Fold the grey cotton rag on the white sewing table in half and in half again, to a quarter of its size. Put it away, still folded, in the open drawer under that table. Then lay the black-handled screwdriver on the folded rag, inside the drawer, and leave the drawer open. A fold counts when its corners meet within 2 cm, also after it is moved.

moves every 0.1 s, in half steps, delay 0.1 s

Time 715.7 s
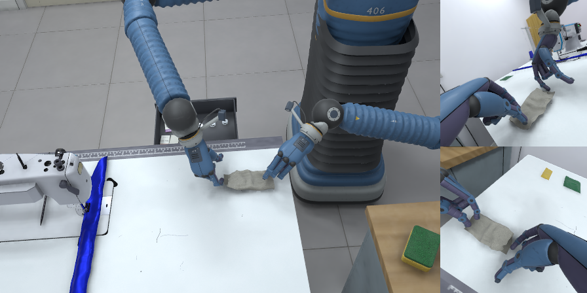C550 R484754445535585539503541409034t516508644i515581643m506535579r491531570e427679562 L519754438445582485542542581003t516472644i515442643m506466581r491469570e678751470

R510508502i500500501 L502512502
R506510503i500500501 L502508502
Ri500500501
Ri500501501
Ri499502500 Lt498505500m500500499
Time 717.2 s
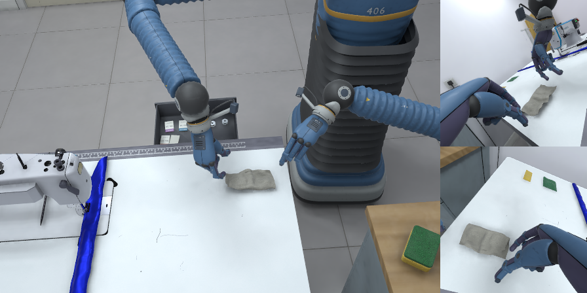C550 R488747445537590523475534409031t516508644i514574643m506535579r491531570e426680567 L533748446454585474543547577006t515475644i515442643m506466581r491469570e686747468

R535486498488566522500 L569514547482494485500
R538492495494566523500e512474447 L567522545482494485500m500500501e533506506
R536494494500566522500e520460420 L566522542484492485500e531502506
R534496492506566521500e531454398 L554518538486494487500e523502506
R534498490510566522500e540452381 L541512530490496490500e515504505
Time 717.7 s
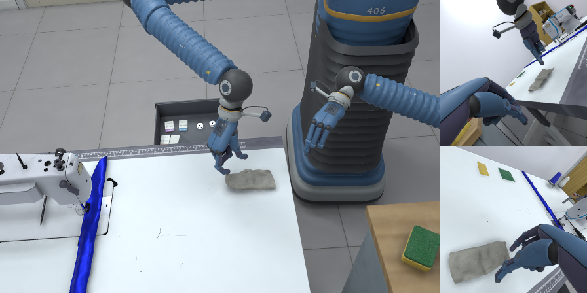C550 R496746442524597498422518440031t516508644i514574643m506535579r491531570e428675559 L551752457467584458544553572003t516472644i515442643m506466581r491469570e697748470

R534502490510564522500e549454375 L525508519493496493500e508504503
R534504490510562522500e554460378 L511502508498498498500e500502502
R530502491509552518500
R523502494508536514500
R513498498505522507500
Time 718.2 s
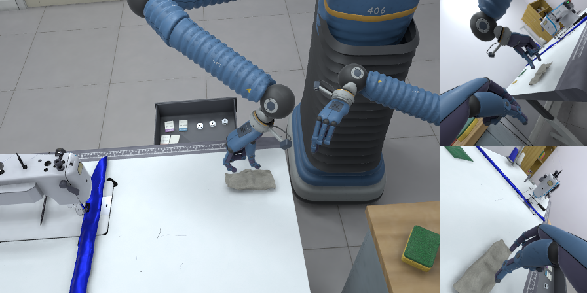C550 R503747439505600498401505490031t516508644i514574643m506535579r491531570e440664531 L556754460471584454545555571003t516472644i515442643m506466581r491469570e699748470

hold
hold
hold
R507510497500502502500
R510524492500504502500
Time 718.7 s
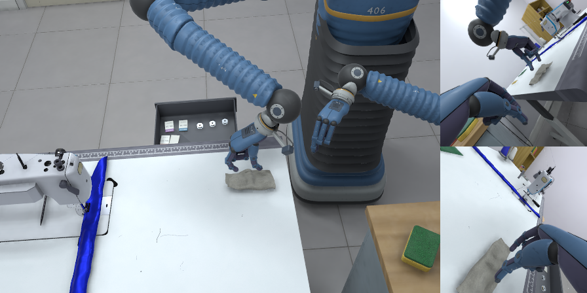C550 R504747439503600499400503496031t516508644i514574643m506535579r491531570e443663526 L556754460471584454545554571003t516472644i515442643m506466581r491469570e699748470

R508532491500504500500
R505530495e509510481 L502496500
R504526499e506504487
R504520501
R502512502
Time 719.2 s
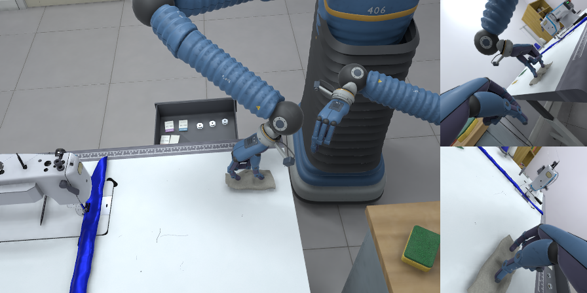C550 R505756437503600498400503498031t516508644i514574643m506535579r491531570e445665521 L555754460471584454545554571003t516472644i515442643m506466581r491469570e699748470

L502496502
hold
hold
Lt499503499
R502500500
hold
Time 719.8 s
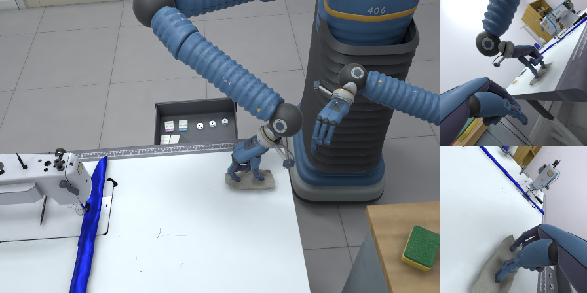C550 R505757437503600499400503498031t516508644i514574643m506535579r491531570e445666521 L556754460471584454545554571003t516472644i515442643m506466581r491469570e699748470

R502502502i501500500
hold
Ri501500500
hold
Lt499503498
Rt499501500i500501500
Ri500499500
Rt499505500i500496500 Lm500500501
R502502502
Ri500496500
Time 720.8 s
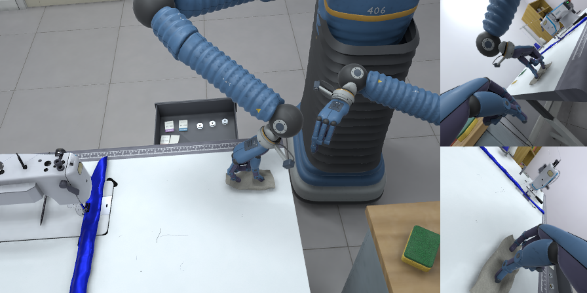C550 R505757437502600498400502498030t515508644i515572642m506535579r491531570e445666521 L556754460471584454545554571000t517469644i515442643m506466581r491469570e699748470

R502504502t500505500i500496500
Lt499506499
R502502502t499505500i500496500
Rt499505500
Rt499505500i500497501
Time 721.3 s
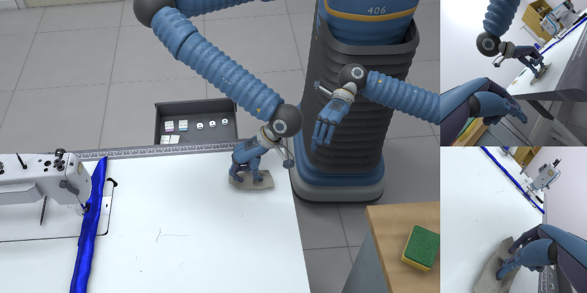C550 R505758437503600498400503498023t516513644i515566642m506536579r491531570e445666521 L556754460471584454545554571002t517470644i515442643m506466582r491469570e699748470

Rt499505500i500497501
R502504502t499505500i500496500
Rt499505500i500495500
Rt499505500i500496500 Lm500500499
R500502502t499505500i500496500
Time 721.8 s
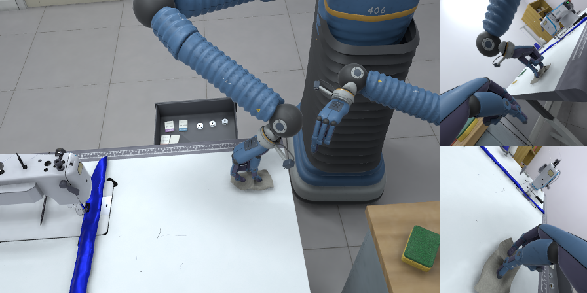C550 R505758437503600498400503498018t516515644i515560642m506536579r491531570e445666521 L556754460471584454545554571002t517471644i515442643m506466582r491469570e699748470

Rt499505500i499496500
Rt499505500i499496500
Rt499505500i500496500
Rt499505500i500495500
Rt499505500i500495500
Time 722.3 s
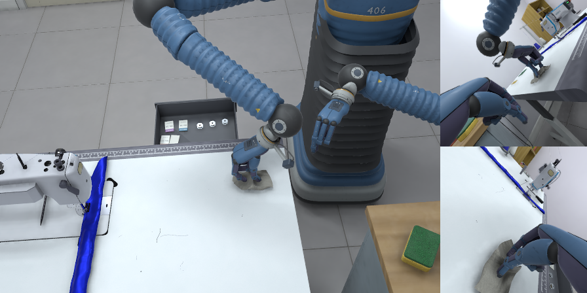C550 R505757437503600498400503498013t516517644i515555642m506536579r491531570e445666521 L556754460471584454545554571002t517471644i515442643m506465581r491469570e699748470

Rt499505500i500495500
R502504502t499505500i500495500
Rt499500500i500495500
Ri500495500
R502502502i500495500
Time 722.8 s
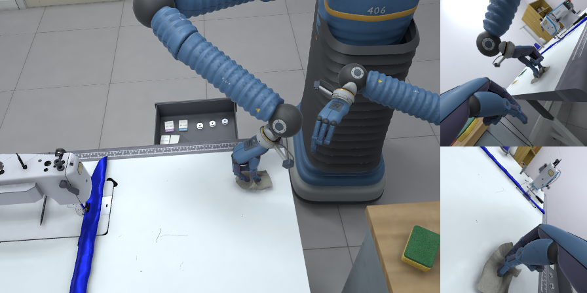C550 R505757437503600498400503498009t516518644i515547642m506536579r491531570e445666521 L556754460471584454545554571002t517471644i515442643m506465581r491469570e699748470

Rt499502500i500499499 Lt498504499
R504504503t499508501i501495497m501498499r500500499
Rt500514501i502490495m501499496r500500496
Rt500517501i503487494m500500496 Lt499504499
Ri502487494m500500496r500500496
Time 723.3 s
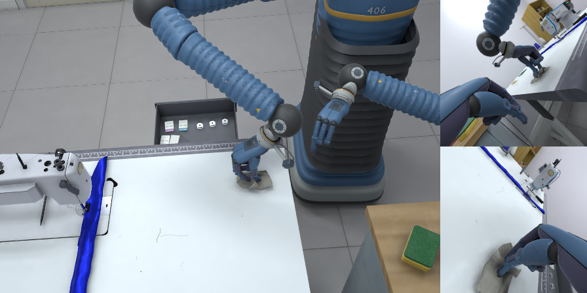C550 R505757437503600498400503498008t516517645i516544642m506536578r491531568e445666521 L556754460471584454545554571002t516471644i515442643m506465581r491469570e699748470

R502502500m500500496r500501496
Rm501500496
Rr500501497
Rm500500496r500501497
Rr500501497 Lm500500501
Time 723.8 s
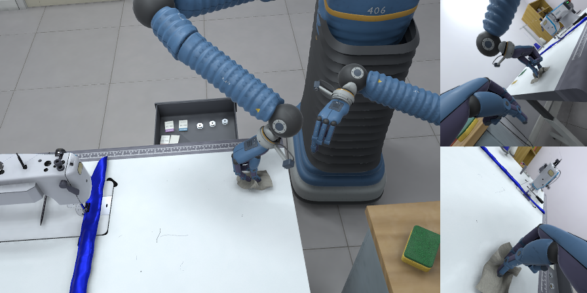C550 R505757437503600498400503498008t516518645i515544642m507537576r491533562e445666521 L556754460471584454545554571002t517471644i515442643m506466581r491469570e699748470

Rm500500496r500501497
R502494502500500500500m500500496r500501498
R504486503499500496500r500502498
R508478503500500490500m500500496
R518462503499500482500m500500496
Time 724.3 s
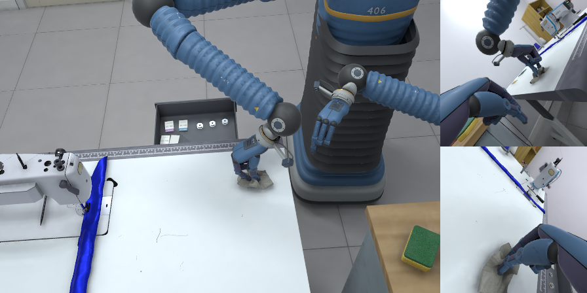C550 R505756437506600498400506498005t516521645i515544642m506538573r491535558e444666522 L555754460471584454545554571002t517471644i515442643m506466582r491469570e699748470

R528450503498502475500
R546454504499500471500m500500497
R564468503500498467500t499511499i502489495m500500497e500500502
R579484504502498468500e506502489
R587494503501498470500e507506483
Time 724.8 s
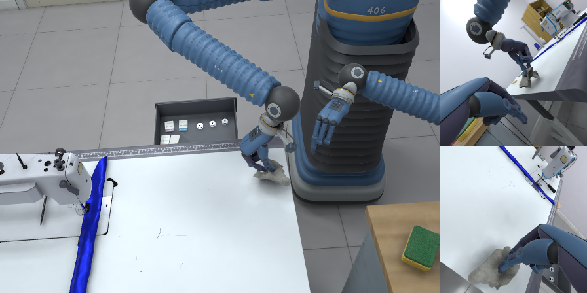C550 R518747437530595498405530498002t517523645i516541641m506539569r491535558e442666526 L556754460471584454545554571002t517471644i515442643m506466582r491469570e699748470

R588500506501498470500t499513500i502489495m500499498e510510479
R586500505499500469500i502488495
R576512506501500472500
R562524503501498474500t499514500m500499498
R540530501500500480500
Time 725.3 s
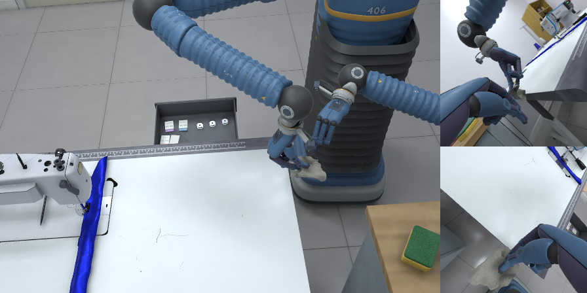C550 R541748438554584499416554498001t517523645i516540642m506538568r491535558e444668522 L556754460471584454545554571002t517471644i515442643m506466582r491469570e699748470

R524526502501500486500
R509514504
R504502503
R502498502498500500500
hold
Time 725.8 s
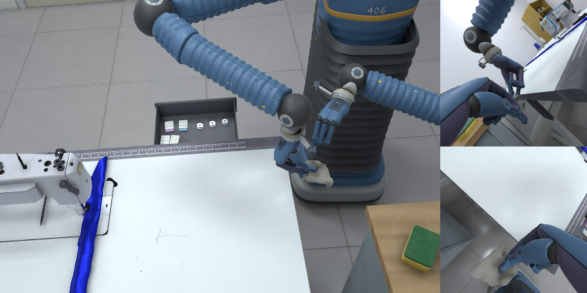C550 R546753438561579500421561498001t517523645i516541642m506538568r491535558e444673521 L556754460471584454545554571002t517471644i515442643m506466582r491469570e699748470

hold
hold
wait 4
R486506501e497500506
R469512501
R455510500
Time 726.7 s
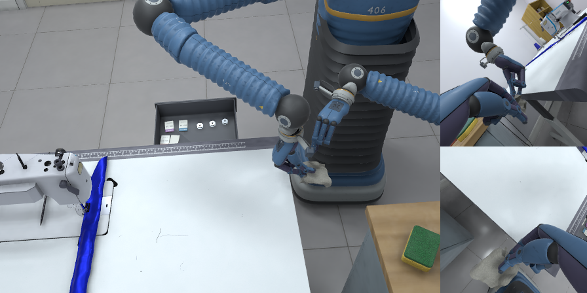C550 R544755438561579499421561497001t517523645i516541642m506538568r491535558e443673522 L556754460471584454545555571002t517471644i515442643m506466582r491469570e699748471

R449508501500500498500
R443500498
R443498498500500498500
R443496500
R443498500500500498500e484506532
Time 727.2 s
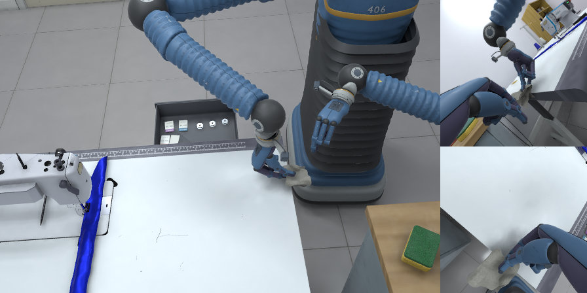C550 R529756438563578500422563497001t516523645i516541642m506538568r491535558e438675531 L556754460471584454545554571002t517471644i515442643m506466582r491469570e700748471

R443498500e484504534
R445496500500500498500e486510530
R451494499e490506523
R461498501e493506517
R480498500500500500500e497508508
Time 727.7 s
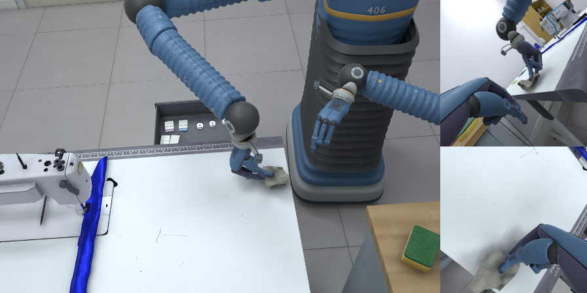C550 R515757437564577500423564498001t516523645i516541642m506538568r491535558e434677540 L555754460471584454545554571002t517471644i515442643m506466582r491469570e700748470

hold
hold
hold
hold
R502496502
L499498492498502502500m500500499
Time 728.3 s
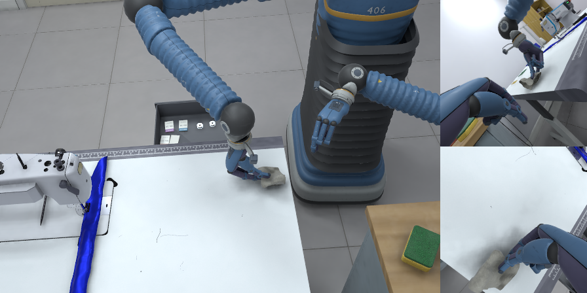C550 R513757437564577500423564498001t516523645i516541642m506538568r491535558e433678541 L556754460471584454545554571002t517471644i515442643m506466582r491469570e700748471

L498504475495504503500
L496510457493504505500
L493516440488506508500e524500504
L488518429486510510500e526498503
L489518425488510510500m500500501e523502506
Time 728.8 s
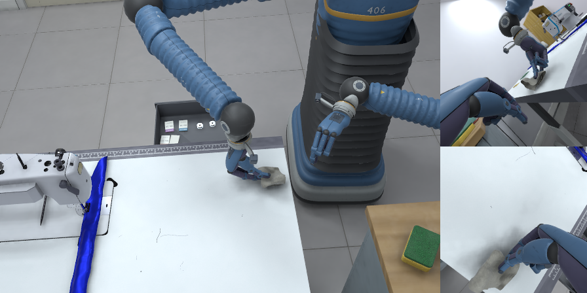C550 R513757437564577500423564498001t516523645i516541642m506538568r491535558e433678541 L553757449465579450545561565002t517471644i515442643m506465581r491469570e703748471

L489518425488510510500e517508507
L489518427486510512500e513510508
L489520427486510512500e508514510
L491518427488510510500e502516511
L491516435488508508500e496518509
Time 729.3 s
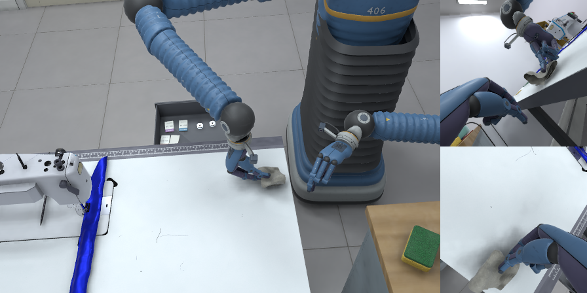C550 R513757437564577500423564498001t516523645i516541642m506538568r491535558e433678542 L549762428454570445545572553002t517471644i515442643m506466582r491469570e708749473

L495512450490506508500e494518509
L497504469
L500500488497502504500
L500496500
hold
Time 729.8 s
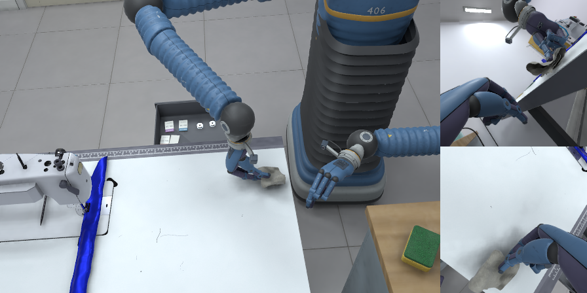C550 R513757437564577500423564498001t516523645i516541642m506538568r491535558e433678542 L547765418448564443543577547002t517471644i515442643m506466582r491469570e708752475

hold
hold
R502492502
R502490502t499511500i501495496m500498500r500499503
Rt499505499i500507499m500498504r500498506
Rt498502499i499516500m500497510r500496512
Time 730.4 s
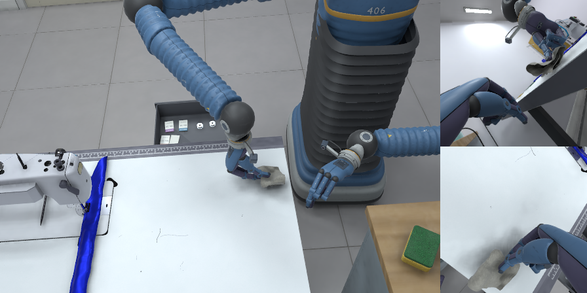C550 R513756437564577500423564498000t516524645i515542642m506538569r491535559e433678542 L547765418448564443543577547002t517471644i515442643m506466582r491469570e708752475

Rt498500499i499516501m500498507r500497509
Rr500499506
Ri500503501m500500503
hold
Ri500501500
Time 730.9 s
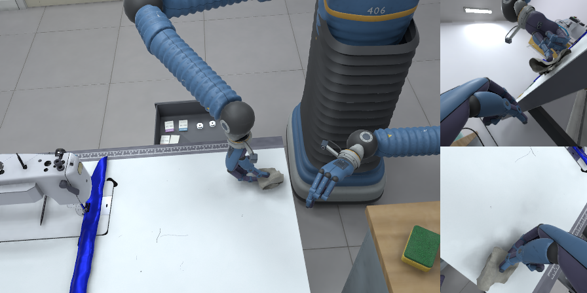C550 R513756437564577500423564498006t516526644i515557642m506536575r491532571e433678542 L547765418448564443543577547002t517471644i515442643m506466582r491469570e708752475

hold
R500494500
R496488501
R493478503500498502500
R497468504499494504500
R506462503501490506500e504482489
R514466499501488508500
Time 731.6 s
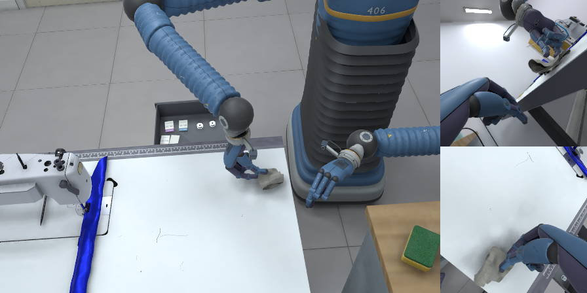C550 R511752438563578502422563495007t516526644i515558642m506536575r491532571e433677543 L547765418448564443543577547002t517471644i515442643m506466582r491469570e708752475

R521472494500488512500
R528480489499486516500
R531484485500484520500
R527492485498488522500
R519500483496492524500
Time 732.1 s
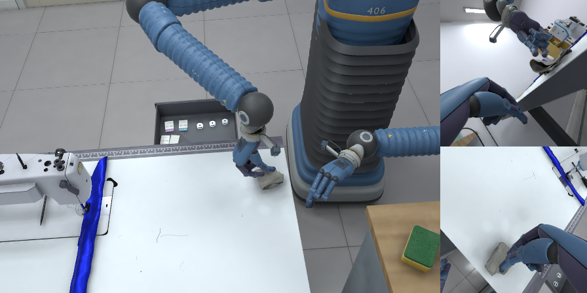C550 R517747435550586509415551485007t516526644i515558642m506536575r491532571e437672534 L547765418448564443543577547002t517471644i515442643m506466582r491469570e708753475

R515504484496494524500
R515506486496494524500
R514508488493496525500
R514510492493498529500e528482456
R513512496492500533500
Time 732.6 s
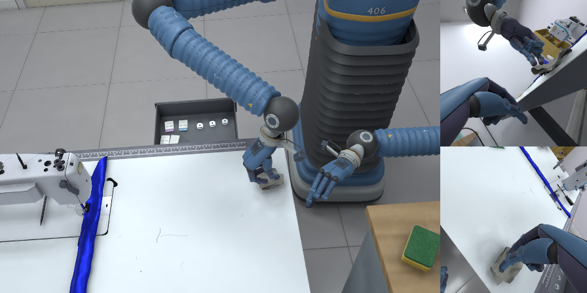C550 R519750431529595507407530479007t516526644i515558642m506536575r491532571e443668523 L547765418448564443543577547002t517471644i515442643m506466582r491469570e708752475

R513510496492500533500
R511510498493500525500
R508506499495500517500
hold
R502498502
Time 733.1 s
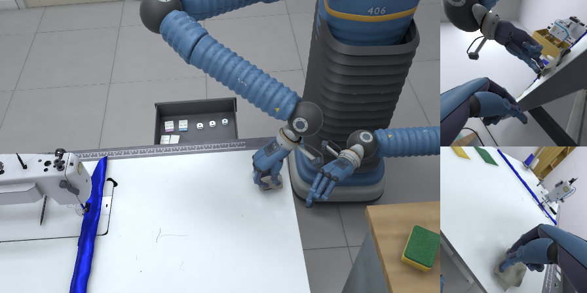C550 R520754429507600501403507478007t516526644i515558642m506536575r491532571e451665513 L547765418448564443543577547002t517471644i515442643m506466582r491469570e708752475

hold
hold
R502496500506502501500
R502496500512502502500
R504496499517502505500
R504496499521504506500e533492461
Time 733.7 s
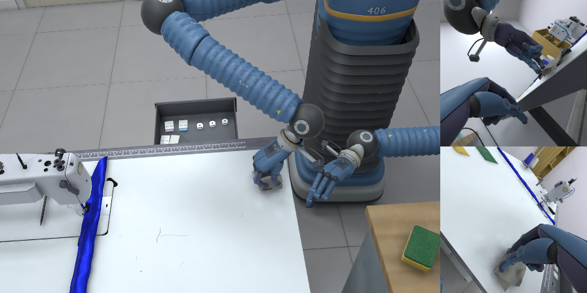C550 R520754429506600505403507479007t516526644i515558642m506536575r491532571e452665511 L547765418448564443543577547002t517471644i515442643m506466582r491469570e708752475

R501496496527506507500
R501496496529504507500
R503498496527504507500
R502498498523504506500
R502496500519504506500
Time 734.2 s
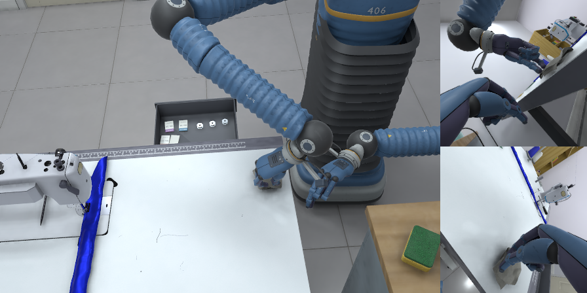C550 R520754429501596529401506485007t516526644i515558642m506536575r491532571e460663502 L547765418448564443543577547002t517471644i515442643m506466582r491469570e708752475

R502496500514502502500
hold
hold
hold
L500488512499502494500
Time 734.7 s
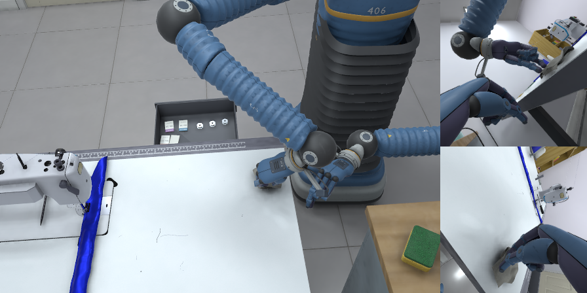C550 R520754430500592538401506487007t516526644i515558642m506536575r491532571e463663498 L547765418448564443543577547002t517471644i515442643m506466582r491469570e708752475

L500480522496504489500
L500468536493508482500
L499460549492512476500e503420460
R502496502 L494456554491514470500
L488458555491514470500
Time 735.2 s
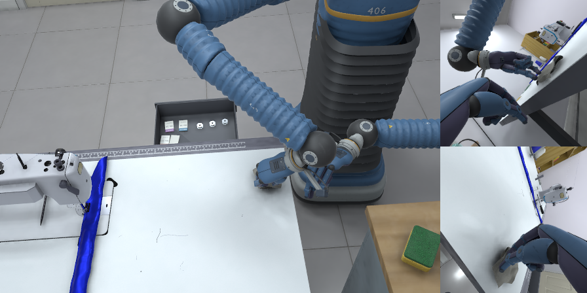C550 R520754430500592538401506487007t516526644i515558642m506536575r491532571e463663498 L547760425453568443555573541002t517471644i515442643m506466582r491469570e709742469

L477466549489516472500
L468472541486518475500e464416463
L459478533484518477500e453426467
L457482527484516479500e448440474
L458486521487514483500e451450481
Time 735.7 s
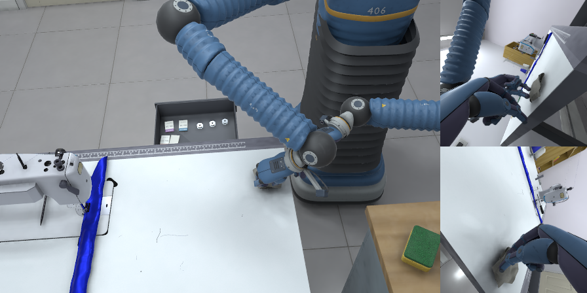C550 R520754430500592538401506487007t516526644i515558642m506536575r491532571e463663498 L541752437462571440577560523002t517471644i515442643m506466582r491469570e701719459

L465490514488512486500
L472496509
L475498506498502498500
L475500502
L476502498
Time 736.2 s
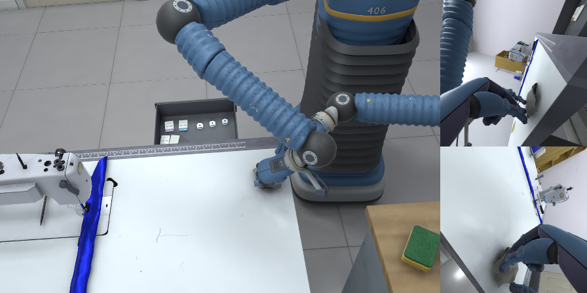C550 R520754430500592538401506487007t516526644i515558642m506536575r491532571e463663498 L531751440465570437584553512002t517471644i515442643m506466582r491469570e691711456

L476504498e472504499
L480502496
L488498498
hold
hold
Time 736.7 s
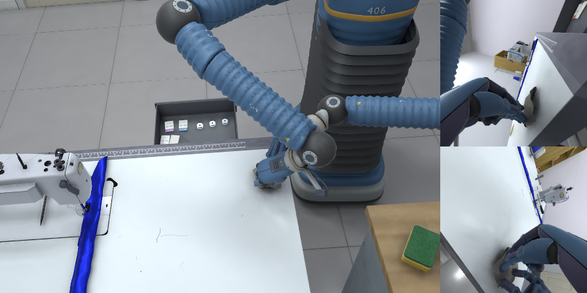C550 R520754430500592538401506487007t516526644i515558642m506536575r491532571e463663498 L525753439465570437584553512002t517471644i515442643m506466582r491469570e685711455

hold
L502502500
L500508500500502500500
L496510499
L494506499m500500499
L496506499t498504500
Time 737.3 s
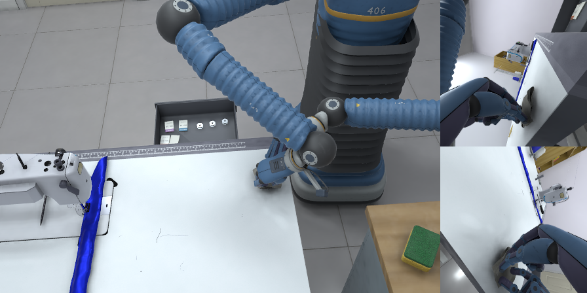C550 R520754430500592538401506487007t516526644i515558642m506536575r491532571e463663498 L525755438464570438584553511002t517471644i515442643m506466582r491469570e685713456

L498506502
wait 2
Lt500504500
Lt500505500
hold
L502502500t500506500
L502504500
Lt500507500
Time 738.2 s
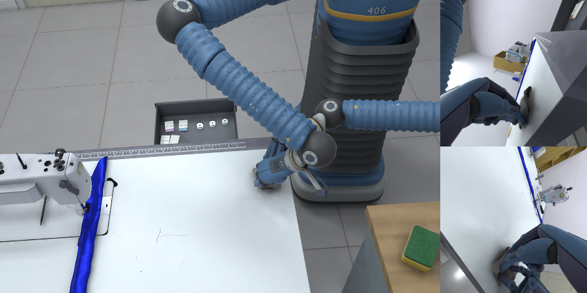C550 R520754430500592538401506487007t516526644i515558642m506536575r491532571e463663498 L523756438464569438584553511003t514472644i515442643m506466581r491469570e684714456

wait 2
R500504500 Lt501508500
R498510502500500502500
R498514502e505508493 Lt501509500
R500512500e505506493
R500506500498506500500e505506495 Lt501510500
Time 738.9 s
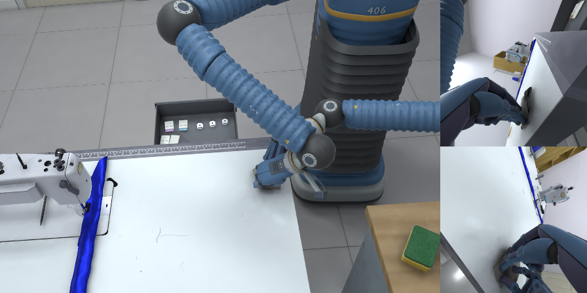C550 R519756430499592538401505487007t516526644i515558642m506536575r491532571e464664498 L523756438464569438584553511003t514472644i515442643m506466581r491469570e683714456

R500502498500514500500 L502506500
R498500498500522500500t499499500 Lt501510500
R499500496500530502500 L502506498500500500500t501511500
R497500493500536502500
R499500494500536500500i500500501e512498488 Lt502511499
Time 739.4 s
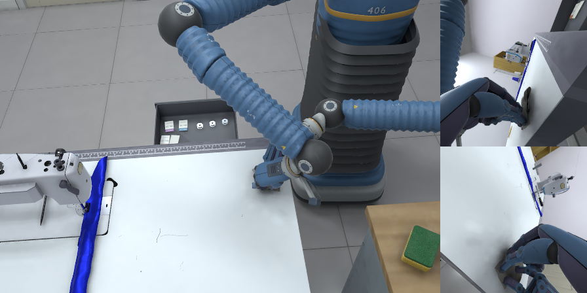C550 R519757429505593537400505502007t515525644i515558642m506536575r491532571e464665497 L523756438464569437584553511004t514473645i515442643m506466581r491469570e683714456

R499500494500536500500e517484487 Lt502511499
R499498494500532500500 L504506501
R500498498500524500500 Lt502511499
R500500500500518500500
Re503502494 Lt502512499
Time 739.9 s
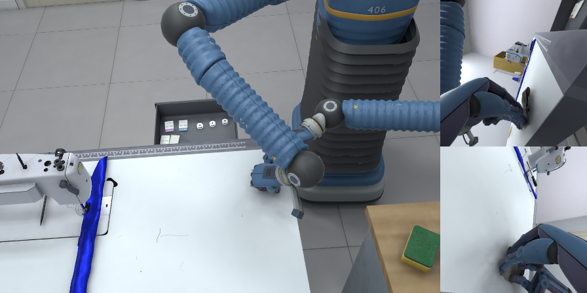C550 R519757427516593535405505531007t516525644i515558642m506536576r491532571e466664495 L523756438464569437584553511004t514473644i515442643m506466581r491469570e683714456

hold
Ri499501500 Lt502512499
Lt503513499
hold
R502498502 L506498501t503513499
Ri500501501m500500503 L508492501t503514499
